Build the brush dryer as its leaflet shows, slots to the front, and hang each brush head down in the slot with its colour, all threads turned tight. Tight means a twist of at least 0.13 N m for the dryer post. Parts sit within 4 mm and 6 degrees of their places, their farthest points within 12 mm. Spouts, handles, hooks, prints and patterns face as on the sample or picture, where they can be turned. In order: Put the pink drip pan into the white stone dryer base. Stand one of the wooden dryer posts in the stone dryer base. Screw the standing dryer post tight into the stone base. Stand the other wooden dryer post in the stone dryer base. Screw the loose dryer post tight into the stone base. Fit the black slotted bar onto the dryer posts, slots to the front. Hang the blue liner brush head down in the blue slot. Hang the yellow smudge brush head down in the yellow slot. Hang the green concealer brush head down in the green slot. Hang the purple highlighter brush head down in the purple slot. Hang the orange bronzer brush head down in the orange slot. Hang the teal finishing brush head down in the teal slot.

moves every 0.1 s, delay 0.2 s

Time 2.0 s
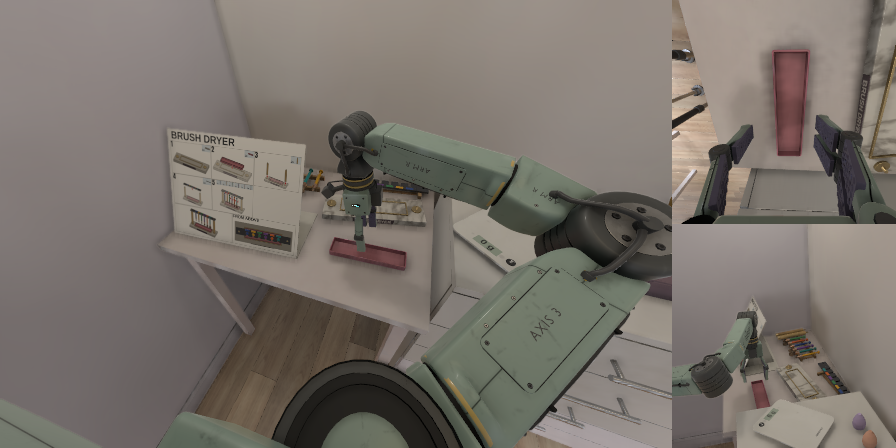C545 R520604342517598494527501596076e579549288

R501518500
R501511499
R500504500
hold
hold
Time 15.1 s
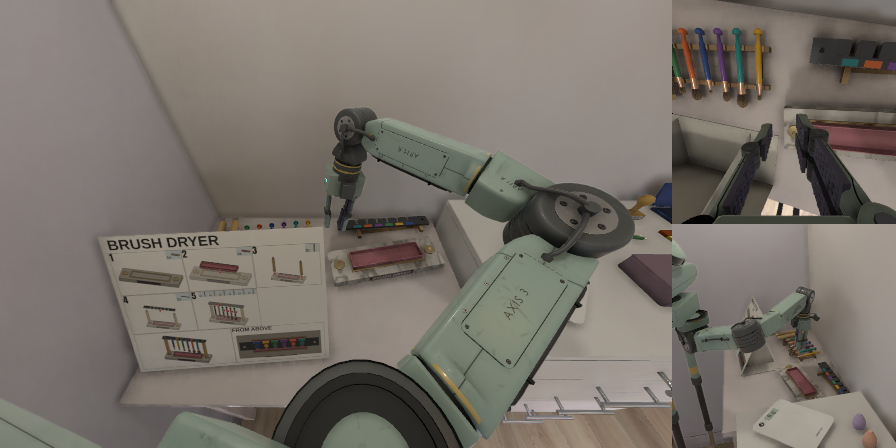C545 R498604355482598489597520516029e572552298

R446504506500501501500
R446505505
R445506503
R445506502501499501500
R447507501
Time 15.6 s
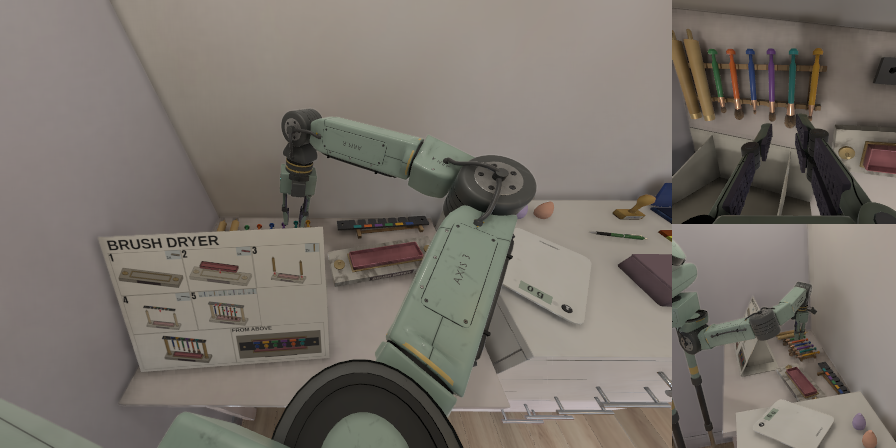C545 R469607359481597488597521514029e554552314

R446509501500500501500
R447511501
R448513501500500500500
R450515503500501499500
R456518506
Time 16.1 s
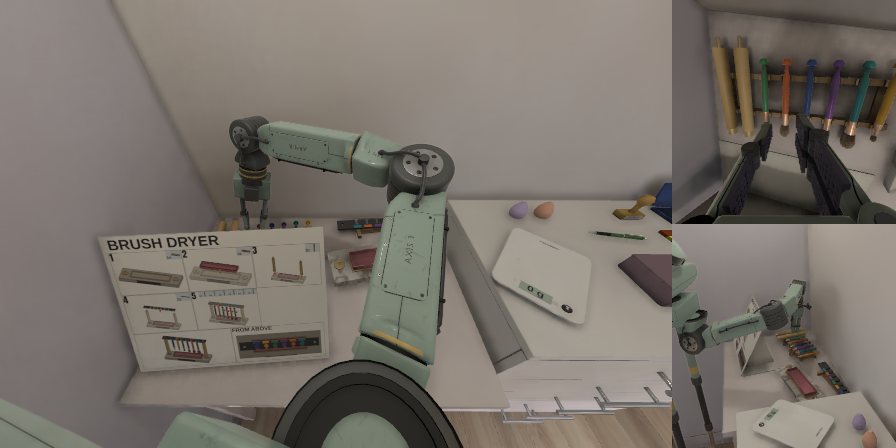C545 R440611360480597488597521514029e532553325

R468520507500501499500
R482520505500501499500
R491518503
R496515501
R499509500
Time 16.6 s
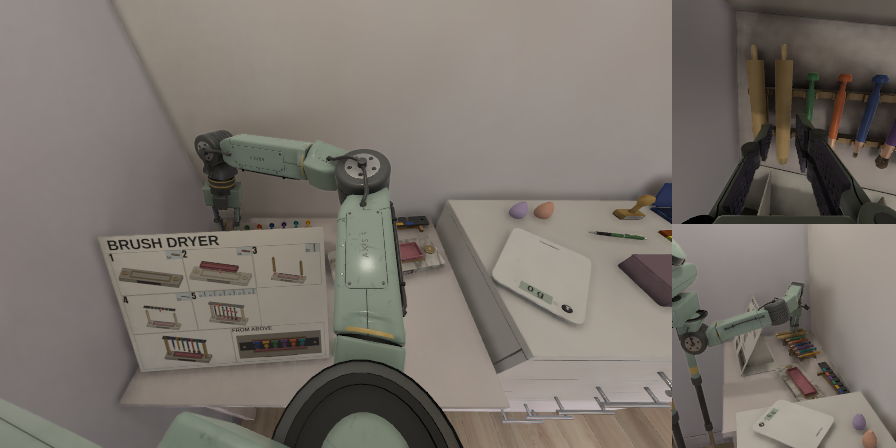C545 R420621362483598487597519513029e512558330

hold
hold
hold
hold
R500503500
R500506501499501500500
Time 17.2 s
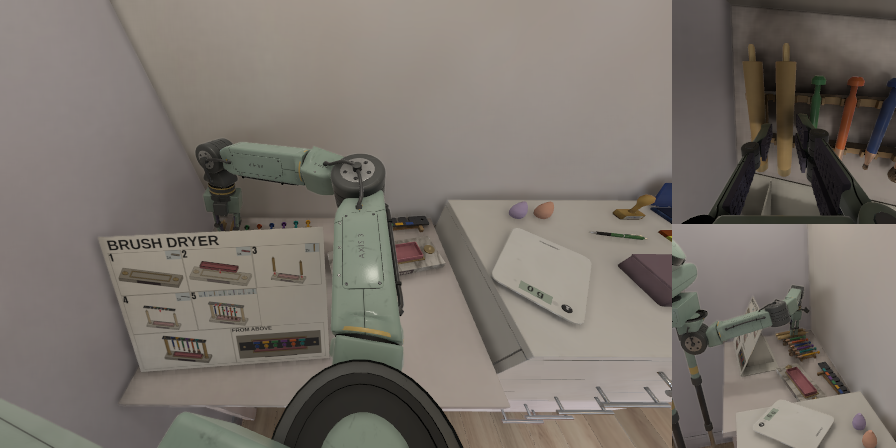C545 R419625362482598488597519513029e512560331

R499511501
R498514500
R498513499
R498509499
R499504500
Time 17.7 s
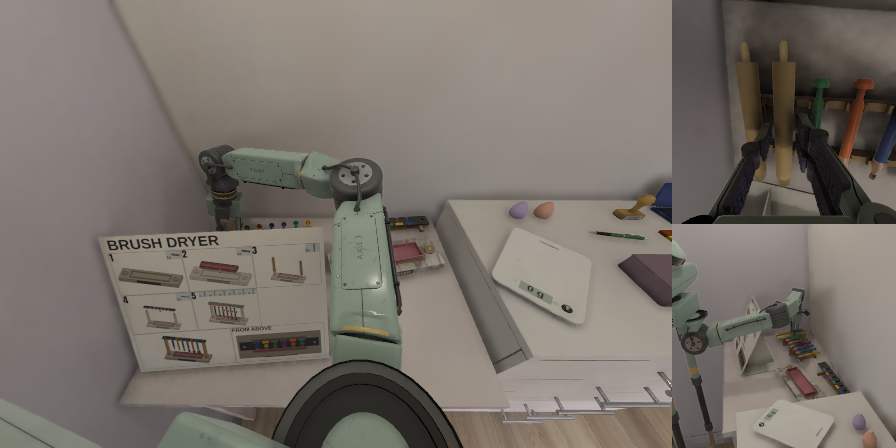C545 R419630363482598487597519512029e511563331

R500502500
hold
R500500500500500500486
R500500500
hold
hold
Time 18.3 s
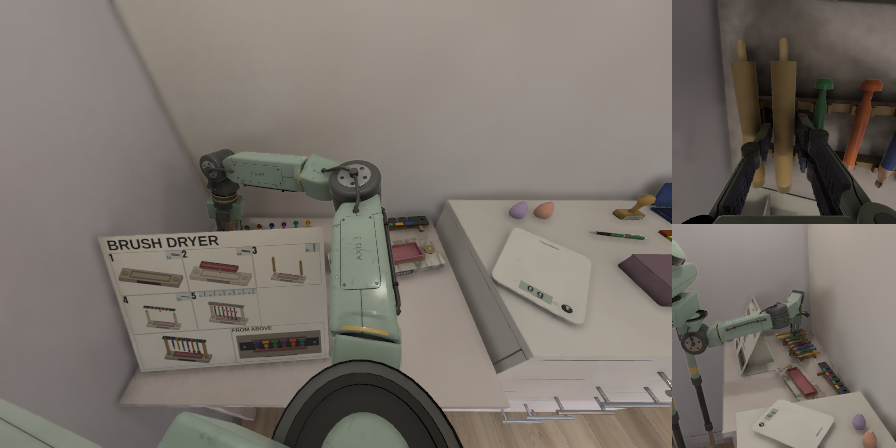C545 R418631362482598487597519512029e511564332

hold
hold
hold
R500500500500500500490
hold
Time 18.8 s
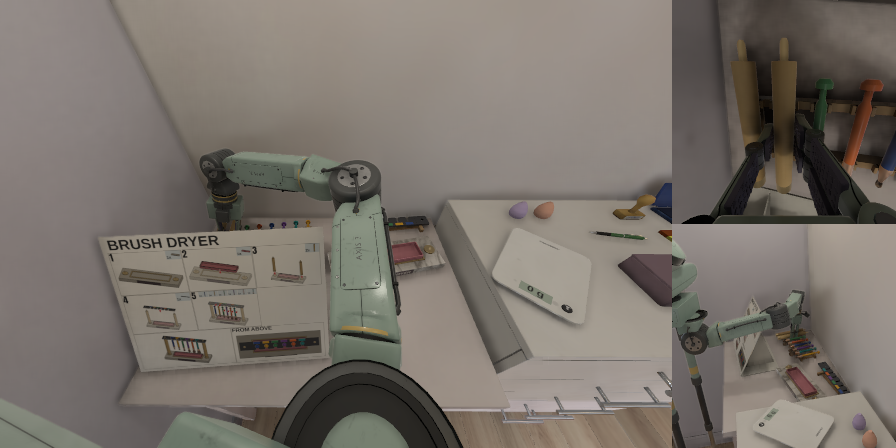C545 R418631362482598487597519512023e511564332

hold
hold
hold
R500494500
R500486500
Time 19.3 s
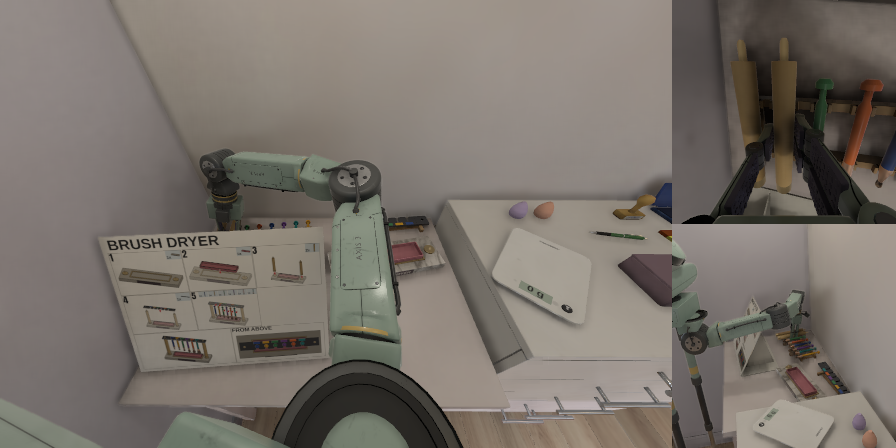C545 R418631362482598487597519512022e511564332

R500477500
R501472500500501500500
R508473498501508502500
R518476495501516504500
R533480494501524507500
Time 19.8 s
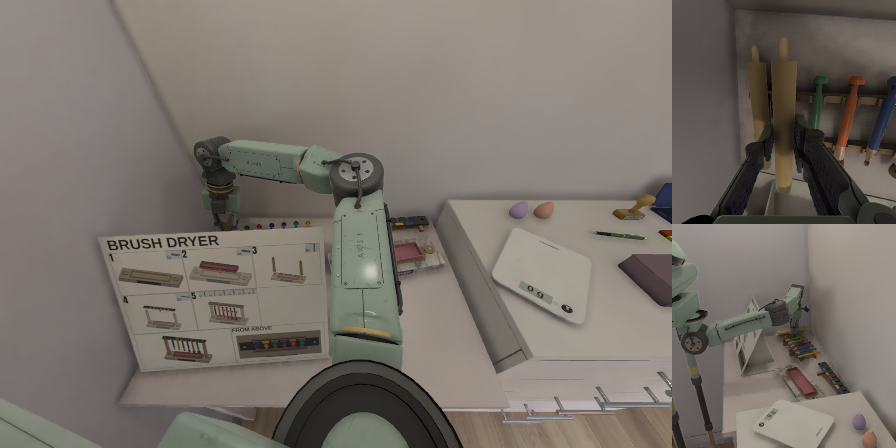C545 R419622362482598488598520510022e511560331

R545482493502529509500
R552486494502529510500e573486472
R555489495503526509500e569489466
R555494497504521508500
R555496498504518507500
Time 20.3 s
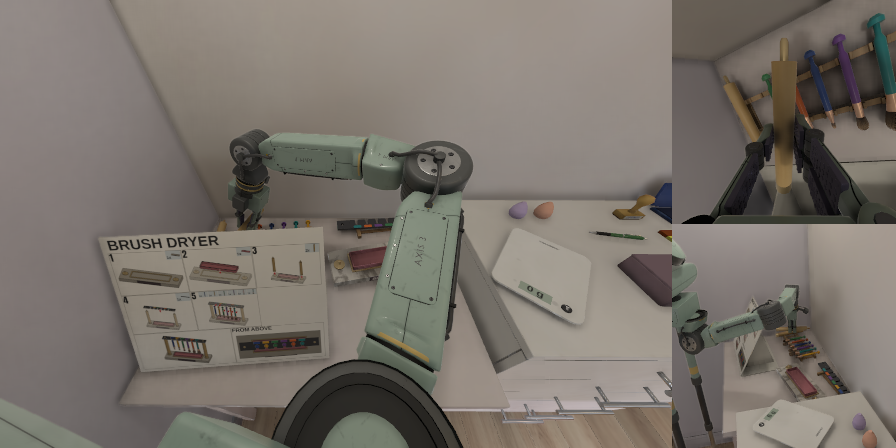C545 R440613359466594504588534467022e540550322

R556496499506516507500
R555497500508514507500
R556498500509512506500
R556497500510510505500
R555497500512508503500
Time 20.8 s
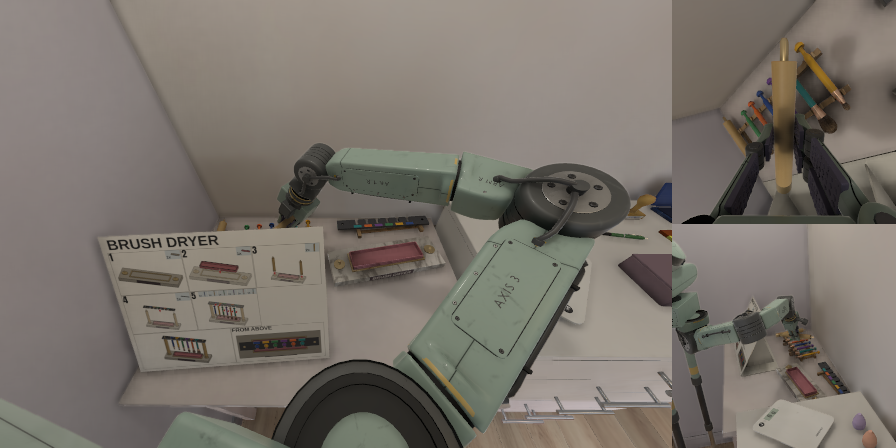C545 R469610358458586527569550448022e570547299

R557496500514507502500
R556495498515505500500
R556494497516504499500
R555493496516503497500
R555492496517503495500
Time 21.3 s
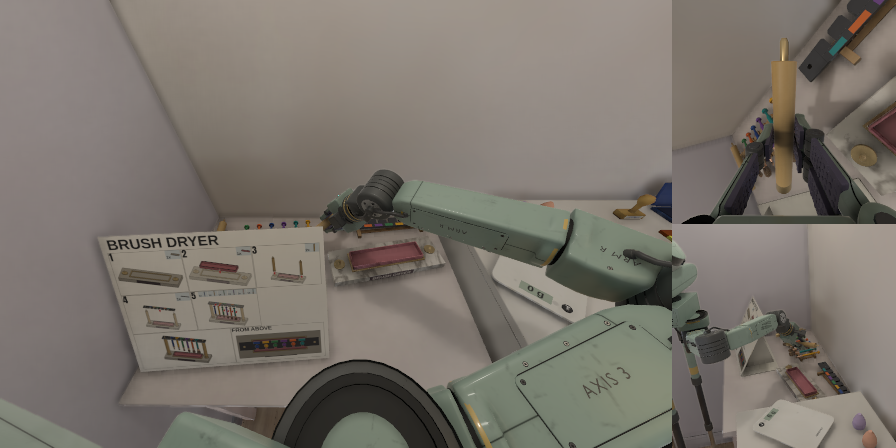C545 R499608358459575553560565454022e588550267

R555492494518503492500
R556492492519502490500
R555491490520502487500
R554492488519502485500e494522441
R554493485519502482500e489522442
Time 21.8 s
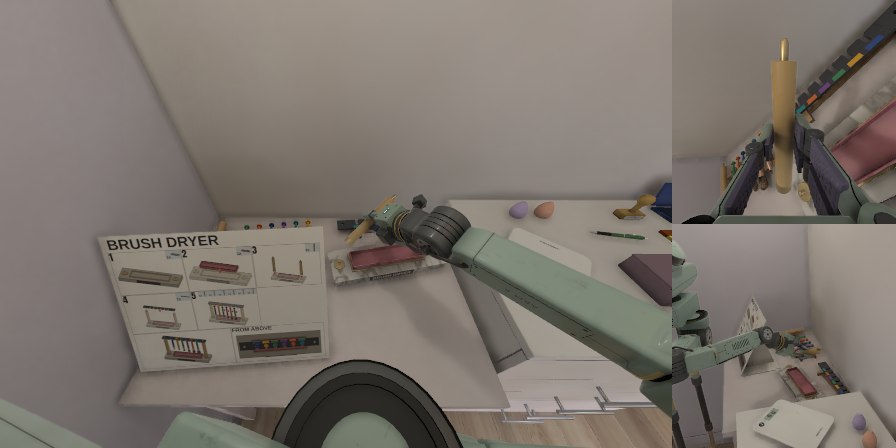C545 R528604354471557576567569474022e594559234

R554493484519503480500e485526446
R553494481520503475500e481537446
R552496480520504471500
R545499480518504468500e473564458
R537503483516504467500e469573468
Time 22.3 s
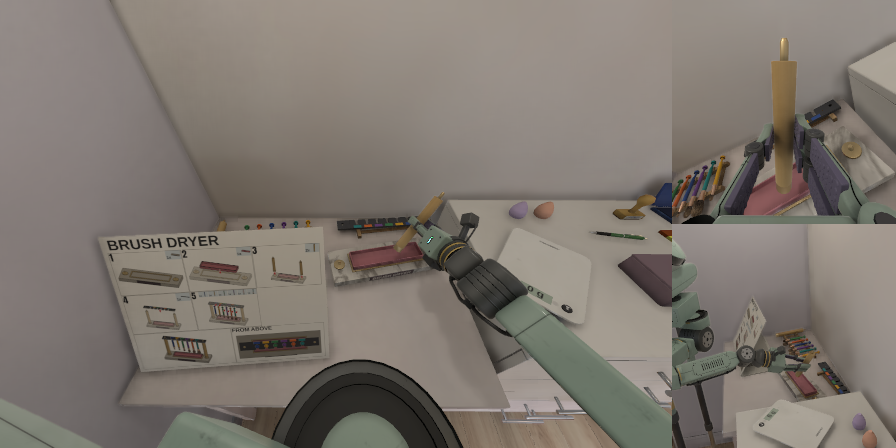C545 R557600346492533594589544492022e587573204

R524505490512504473500e473565483
R513506498507503482500e481550496
R505507506503501491500e492534507
R502507510e498525512
R501505508e500515509
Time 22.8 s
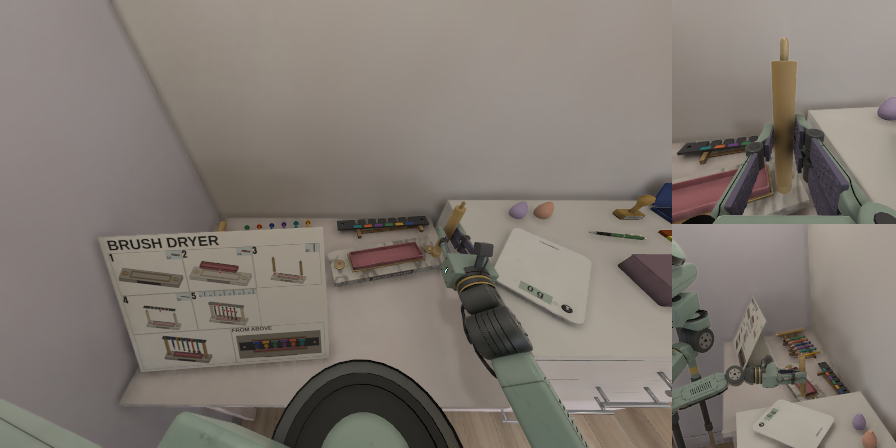C545 R571602340508511599600501492022e574606190

hold
hold
hold
R500500504
R500500509e502511512
R500500516e503520520
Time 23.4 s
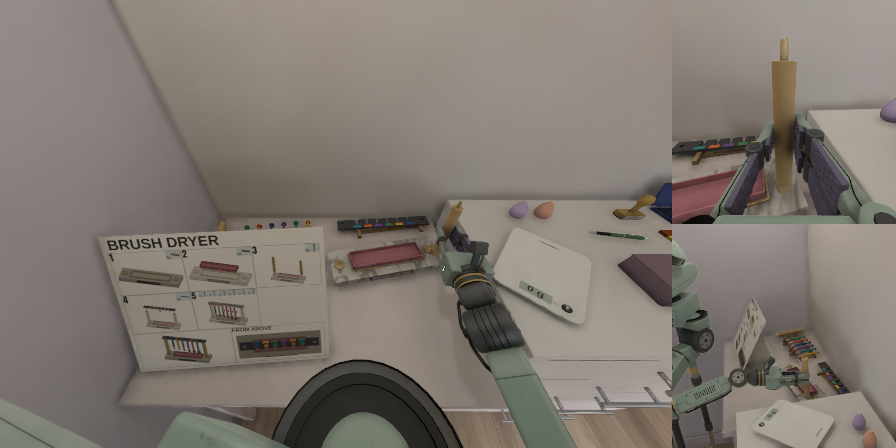C545 R572604343508511599600500492022e573612193

R501501519e502523524
R501504516e500520520
R501505510e497517513
R500506504e494514506
R500507501e493512502
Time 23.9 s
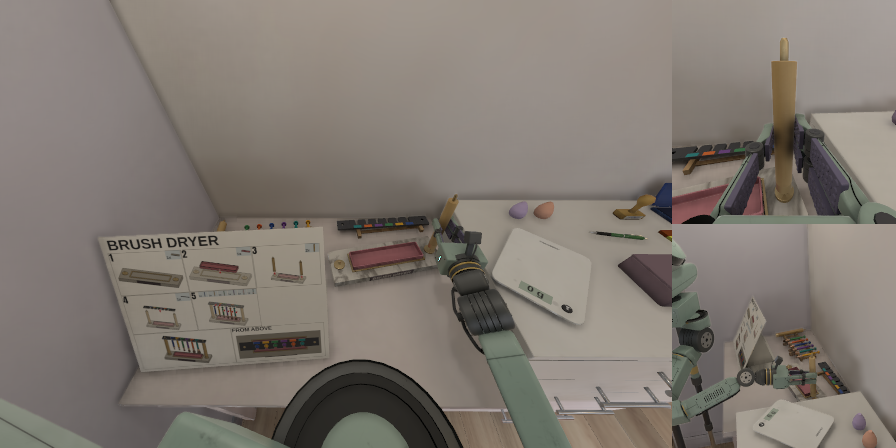C545 R572605350508511599600500492022e575621202

R500507500e493511500
R500506500e493510501
R500504500e496505500
hold
hold
